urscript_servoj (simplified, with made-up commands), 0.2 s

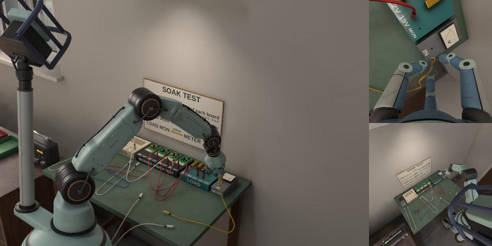R joints 26 35 88 22 33 18, 572 -248 124, 35 -1 -94, 47 -87 18, 13, tips 0 -7 146, 24 14 146, -7 4 146. Torso joints 262. Base. Camera -752 -960 1131, 74 51 -45, 58 -81 3
servoj([0.4566, 0.6112, 1.5318, 0.3923, 0.5693, 0.3066])
rq_move(232)
set_thumb([0.000, -0.007, 0.146])
set_index([0.024, 0.014, 0.146])
set_middle([-0.007, 0.004, 0.146])
set_torso([0.262])
set_base([0.000, 0.000, 0.0000])

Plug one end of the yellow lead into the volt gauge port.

servoj([0.4571, 0.6116, 1.5313, 0.3931, 0.5698, 0.3057])
rq_move(243)
set_index([0.018, 0.010, 0.148])
set_middle([-0.005, 0.003, 0.145])
